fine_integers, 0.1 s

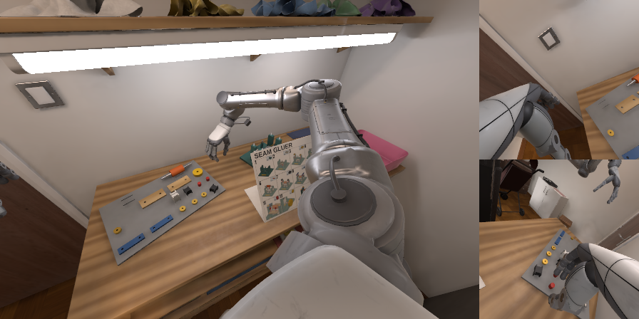R 604 -411 158, -1 1 -100, 0 100 1, 36, tips 14 25 134, 25 77 136, 6 77 136, -11 77 131. L 634 150 361, 0 0 -100, -100 0 0, 104, tips 9 10 133, 25 -112 135, 6 -113 135, -11 -113 131. Base. Head -44 41. Camera 117 -60 654, 54 -53 -66, -70 -72 0
60443,-41076,15804,-42,-31361,-154,3625,1431,2458,13399,2498,7687,13559,648,7718,13564,-1145,7736,13117,63445,15001,36141,22221,-22201,-52,10370,876,998,13307,2488,-11245,13485,649,-11259,13531,-1132,-11317,13131,0,0,0,-7699,7144

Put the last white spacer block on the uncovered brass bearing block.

61828,-35584,14909,-148,-31357,-154,3673,1455,2396,13475,2495,7693,13558,646,7773,13563,-1143,7742,13114,63469,15031,36111,22207,-22188,-24,10370,876,997,13307,2488,-11245,13485,649,-11259,13531,-1132,-11317,13131,6,0,4,-7697,7143
